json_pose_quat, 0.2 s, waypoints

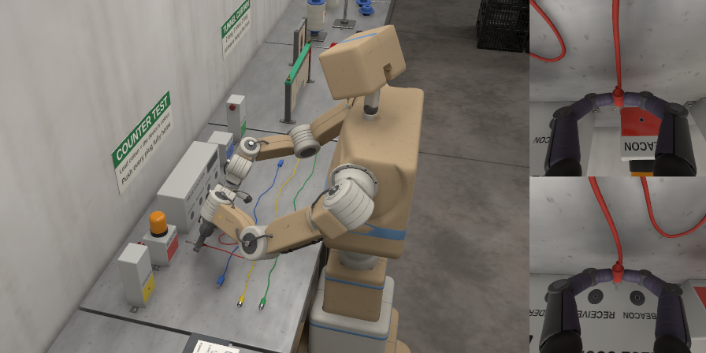R 510 -85 41, 39 -1 -92, 1 100 0, 8, tips 0 -13 129, 0 12 130. L 511 80 41, 39 -1 -92, 1 100 -1, 9, tips 0 14 129, 0 -11 130. Base. Camera -63 1301 1289, 22 -78 -59, -96 -27 -1
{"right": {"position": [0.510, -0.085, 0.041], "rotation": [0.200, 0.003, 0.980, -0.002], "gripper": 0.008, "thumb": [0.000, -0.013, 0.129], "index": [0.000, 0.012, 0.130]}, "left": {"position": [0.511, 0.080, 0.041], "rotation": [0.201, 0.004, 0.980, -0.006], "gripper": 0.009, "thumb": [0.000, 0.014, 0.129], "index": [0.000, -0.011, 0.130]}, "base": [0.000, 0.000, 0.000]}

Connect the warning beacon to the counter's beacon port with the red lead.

{"right": {"position": [0.509, -0.087, 0.041], "rotation": [0.196, 0.006, 0.981, -0.001], "gripper": 0.000, "thumb": [0.000, 0.005, 0.116], "index": [0.000, -0.017, 0.107]}, "left": {"position": [0.511, 0.079, 0.041], "rotation": [0.201, 0.004, 0.980, -0.005], "gripper": 0.000, "thumb": [0.000, 0.005, 0.124], "index": [0.000, 0.003, 0.122]}, "base": [0.000, 0.041, -0.001]}
